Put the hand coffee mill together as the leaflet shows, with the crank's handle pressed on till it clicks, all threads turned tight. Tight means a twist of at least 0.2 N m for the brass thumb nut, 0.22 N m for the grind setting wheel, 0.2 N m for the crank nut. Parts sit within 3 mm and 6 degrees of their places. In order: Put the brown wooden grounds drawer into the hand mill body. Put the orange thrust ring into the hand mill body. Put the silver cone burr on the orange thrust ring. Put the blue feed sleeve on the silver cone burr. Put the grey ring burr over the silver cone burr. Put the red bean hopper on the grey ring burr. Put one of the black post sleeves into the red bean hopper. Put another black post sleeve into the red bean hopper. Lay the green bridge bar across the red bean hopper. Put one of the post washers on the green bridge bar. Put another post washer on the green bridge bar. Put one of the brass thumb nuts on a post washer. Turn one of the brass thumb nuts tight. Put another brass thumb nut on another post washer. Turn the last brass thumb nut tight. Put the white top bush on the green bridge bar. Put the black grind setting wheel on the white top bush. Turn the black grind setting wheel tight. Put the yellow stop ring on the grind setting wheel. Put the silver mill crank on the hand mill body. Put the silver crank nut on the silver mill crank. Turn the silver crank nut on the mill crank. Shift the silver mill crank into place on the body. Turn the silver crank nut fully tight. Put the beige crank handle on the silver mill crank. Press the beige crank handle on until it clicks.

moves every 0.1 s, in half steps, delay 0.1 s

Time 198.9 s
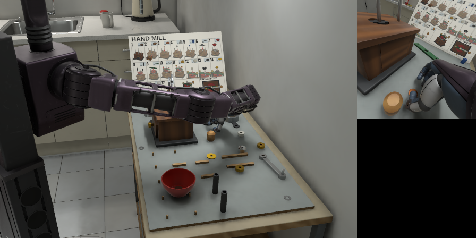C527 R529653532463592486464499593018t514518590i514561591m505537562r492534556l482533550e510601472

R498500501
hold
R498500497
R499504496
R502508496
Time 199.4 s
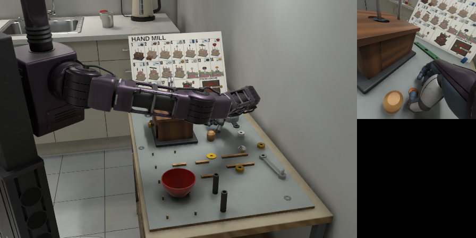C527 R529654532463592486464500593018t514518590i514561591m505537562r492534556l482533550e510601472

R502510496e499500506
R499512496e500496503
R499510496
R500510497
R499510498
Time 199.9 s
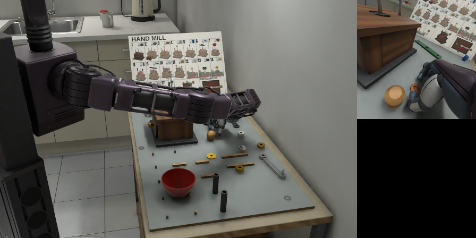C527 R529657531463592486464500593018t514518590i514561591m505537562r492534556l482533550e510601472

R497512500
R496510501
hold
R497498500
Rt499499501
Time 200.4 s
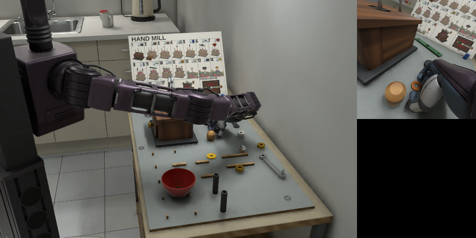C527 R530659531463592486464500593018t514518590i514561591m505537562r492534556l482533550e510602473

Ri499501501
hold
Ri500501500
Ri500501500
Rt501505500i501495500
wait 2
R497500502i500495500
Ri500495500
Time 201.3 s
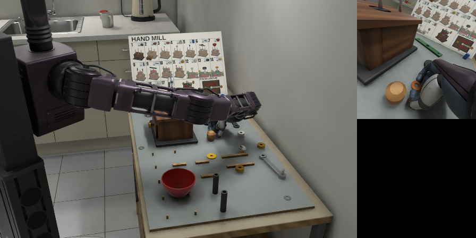C527 R530659531463592486464500593012t515522591i515556592m505537562r492534556l482533550e510602473

Rt499502500i500495500
Rt500503500i501495500
Rt499501499i500499499
Rt500503498i501497498m500500498r500500498l501500499
Rt500504498m500500497l501500498
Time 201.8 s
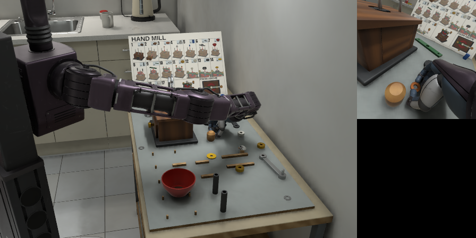C527 R530659531463592486464500593009t515522591i515552592m505537562r492534555l482533550e510602473

Ri501495498r500500497
Rm500500497l500500498
Rt500502499i500496498r500500498l500500498
Rt500501499m500500498r500500498
Ri500496499r500501498l500501499
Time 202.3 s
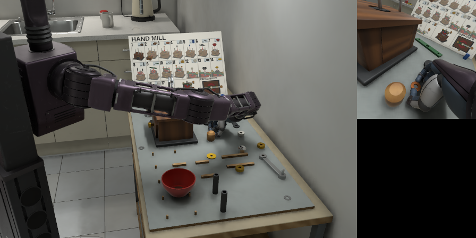C527 R529659531463592486464500593009t515523591i515553592m505537558r492534552l482533547e510602473

hold
hold
R497472500
R497440500
R497406500e512446472
R493388500499502498500e513434469
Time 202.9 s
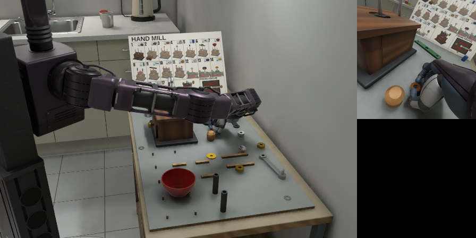C527 R529654531463592486464500593009t515523590i515553592m505537557r492535551l482534546e510600471

R481378501e510426462
R468380503500504500500e507432461
R451386503501506502500t499502499i501496498
R439392506501508502500t499503499i501495498l500500499
R424404506498510501500i501495497m500501499r500501499e495452455
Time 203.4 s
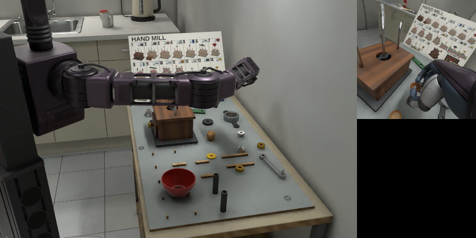C527 R524627532463592487467500594009t515523591i515553592m505537557r492535551l482534546e513584462

R416406509500510500500t500504498i501494497m500501498r500501498l500501498
R409412510500512500500m500500498
R408414508501512502500t500505498m500500498r500501498
R408418508500512503500m500500498l500500499
R414426509500510503500
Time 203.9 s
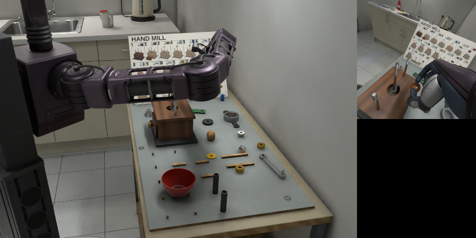C527 R505605533463592491476500597009t515523591i515552592m505537555r492536548l482535544e511574453

R437462507500508500500
R462500505
R484516501
Rt500503498i501496498
Rt500502498m500500501r500499501l501500501
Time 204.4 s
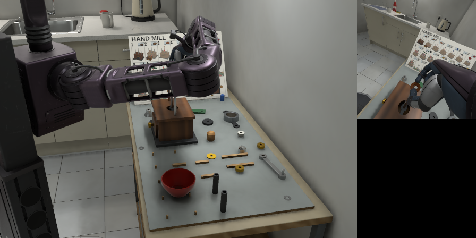C527 R492597534462592493481500598009t515523591i515552592m505537553r492536548l481535543e510570450

Rm500500502r500499502
Rm500500503l501499502
hold
hold
R497500500
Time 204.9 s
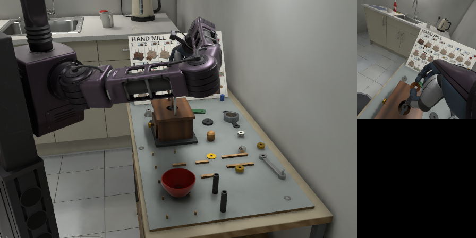C527 R492598534462592493481500598009t515523591i515553592m505537556r492535550l482534545e510570450

hold
hold
R497500500
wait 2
R498502501499500506500
R500506500498500514500
R502510499498500521500
R502510499496500522500
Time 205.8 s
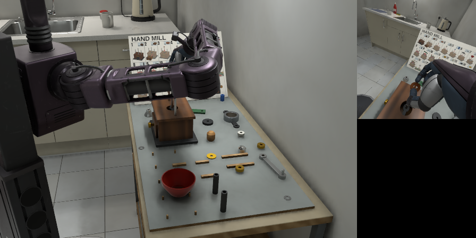C527 R492599534457590492481500598009t515523591i515553592m505537556r492535550l482534545e511571451

R499510498497500517500
R497508500
R497506500
R498506501
R498510501e500498500
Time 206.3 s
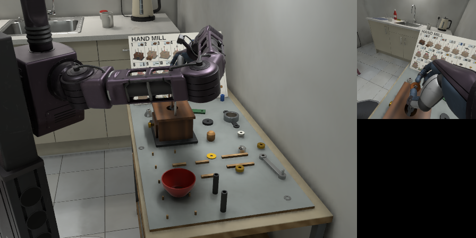C527 R492601534448585491481499598009t515523591i515553592m505537556r492535550l482534545e511574451

R498512501e499500496
R497512500e499500496
R497512500
R496512501
R496512501
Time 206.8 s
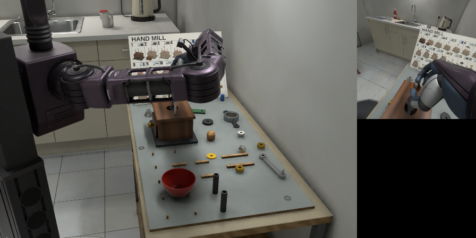C527 R492604534448585491481499598009t515523591i515553592m505537556r492535550l482534545e511574451

R498512501
R498512501
R498512501
R497512500
R497512500
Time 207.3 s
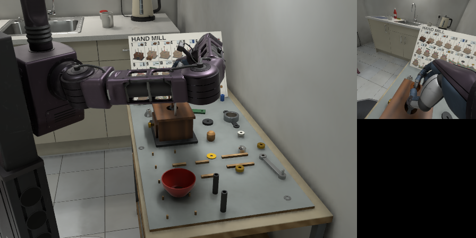C527 R492607534448585491481499598009t515523591i515553592m505537556r492535550l482534545e511576451

R497512500
R498512501
R498510501
R497510500
R497512500
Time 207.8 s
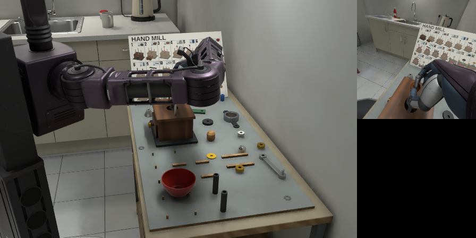C527 R492610534448585491481499598009t515523591i515553592m505537556r492535550l482534545e511577450

R497512500
R498512501
R496510501
hold
hold
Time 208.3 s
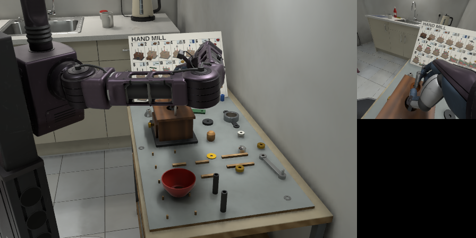C527 R492613534448585491481499598009t515523591i515553592m505537556r492535550l482534545e511578450

R497498500
hold
hold
R497504500501500487500
R496510501504500475500
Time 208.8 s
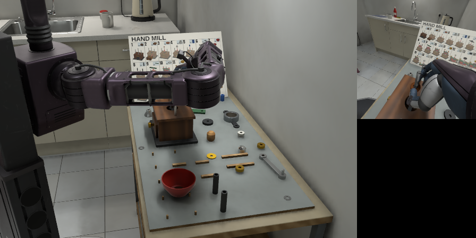C527 R492613534449585490481499598009t515523591i515553592m505537556r492535550l482534545e511578450

R496522501504500475500
R496534501503500483500
R497546500
R497550500e500512500
R497552500
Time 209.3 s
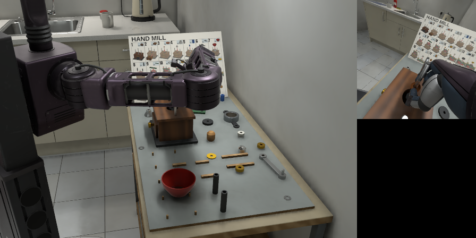C527 R492620534461592493481500598009t515523591i515553592m505537556r492535550l482534545e511579449

R498550501
R498546501
R497540502
R497524500
R497510500
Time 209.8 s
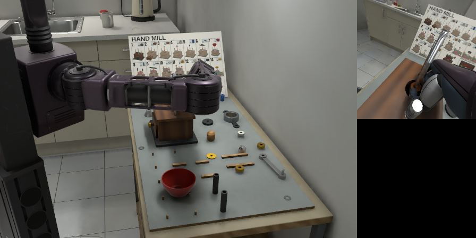C527 R492632534461592493481500598009t515523591i515553592m505537556r492535550l482534545e511583450

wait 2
Rt500501499i500498499
Rt500501500i500499500
Rt500498500i500502500
Rt500495500i500505500
Rt499495500i499508500m500500502r500500501l500500501
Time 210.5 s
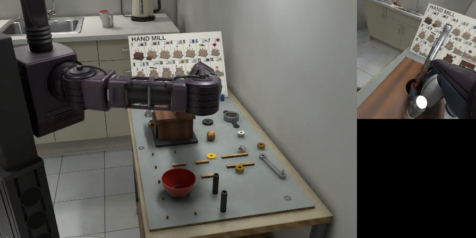C527 R492632534461592493481500598009t515523591i515553592m505537556r492535550l482534545e511583449

Rt499497500i499505500m500499504r500499503
Rm500499504r500498503l500500501
Rm500500503r500498503l500500501
Rm500500502r500500502l500500501
Rr500500502l500500501
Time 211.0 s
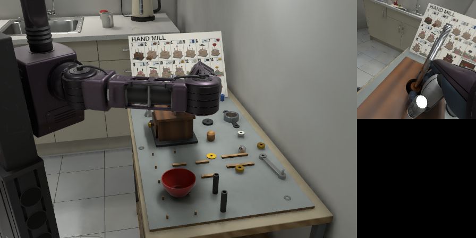C527 R492632534461592493481500598017t514518591i514560592m505537561r492533554l482534547e511583449

Rm500500501l500500501
Rr500500501l500500501
Rl500499503
R498494501
R498474501l500500501
R498448501
R498418501
R497398500e497456495
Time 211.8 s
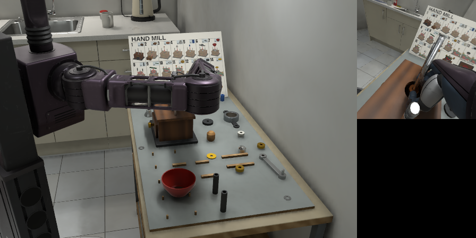C527 R492628534461592493481500598017t514518591i514560592m505537562r492533555l482533550e511582449

R496388501
R496392501
R498412501
R498438501500500500500
R498468501
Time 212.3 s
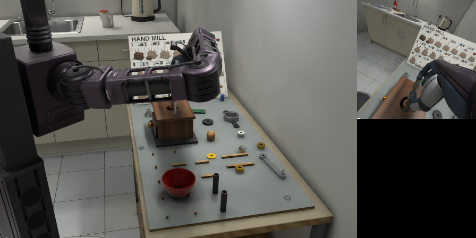C527 R492604534461592493481500598017t514518591i514560592m505537562r492533555l482533550e510572449

hold
hold
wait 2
Rt500499503i499503504
R497498500t500491510i498512511
Rt501480513i498522512
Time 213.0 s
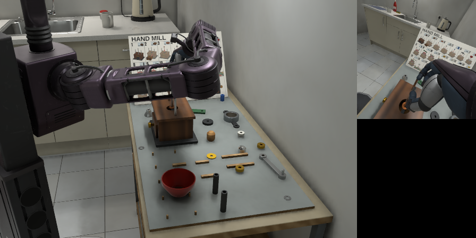C527 R492600534461592493481500598018t514518591i514560593m505537562r492533555l482533550e510571450

Rt501475509i500522507
Rt499480503i501516501
hold
Rt498496499
hold
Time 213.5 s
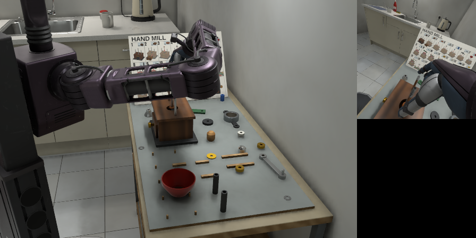C527 R492599534461592493481500598060t513490603i513589604m505537562r492533555l482533550e510571450

R499498498500502497500t499505501i500495501
R505486489500510490500t500511501i500489501
R514472475499520481500t500514501i500488501
R524456461497532471500t500512500i500487500
R530446452498540465500t500511500i500487500
R532440448497544461500t500512500i500487500
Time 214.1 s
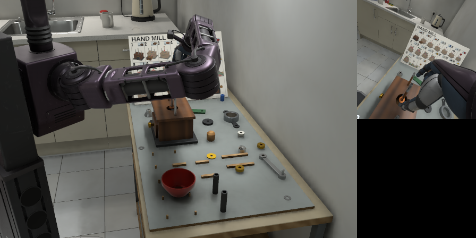C527 R496595530471596496493501600040t513503605i513575605m505537562r492533555l482533550e509568444

R532442451497542461500t500503500i500498500
R526454460497534468500t500506500i500495500m500500499r500500499
R518466473498524477500t500502500i500496500m500500501r500500501e487484478
R510482486498514487500t500503500r500500501
Rt500504500m500500501
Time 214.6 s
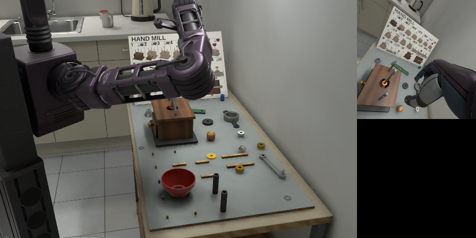C527 R504583519498600501524500597023t513514605i513563605m505537562r492533555l482533550e504564435

Ri500497500m500500499
Rt500508499i500492499m500500497r500500498l501500499
Rt500502500i500498500m500500499r500500499l501500500
Ri500502500m500500501 B501501500
Rt500498500r500500501 B502506498
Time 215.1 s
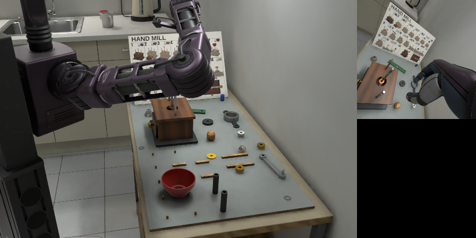C527 R504583519500600500526500597014t513520604i513557605m505536561r492533555l482533549e504563434

Rl500500501 B505513496
B508520493
B512526491
B515532489
B517538488
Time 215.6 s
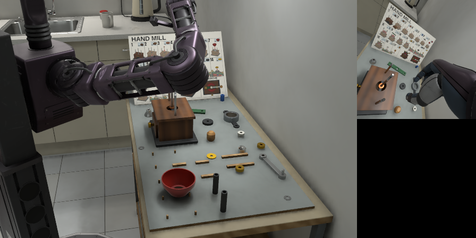C527 R502582524500600500528500596017t513518604i513560605m505537562r492533556l482533550e500563440

B519543486
B521548484
B524554482
B526558481
R498500504 B528561480
